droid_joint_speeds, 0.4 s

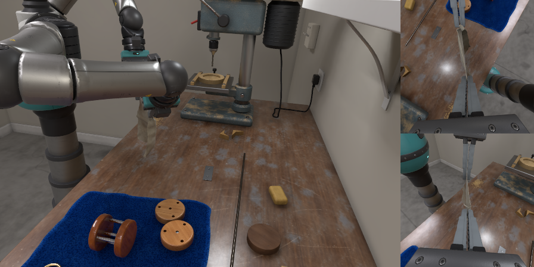R joints 88 118 -96 122 137 -74 95, 210 -288 173, 16 75 -64, 98 -21 -1, 2. L joints 139 -3 -122 118 -37 28 -20, 230 -143 173, -8 -32 -94, -98 17 2, 2. Torso joints 309. Camera -61 -915 466, 50 73 -46, 84 -55 4

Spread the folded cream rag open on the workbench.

[-0.08, -0.57, -0.16, -0.50, 0.03, 0.07, 0.00, 0.96, -0.58, 0.02, -0.07, -0.61, 0.01, 0.40, -0.38, 0.96, -0.006]
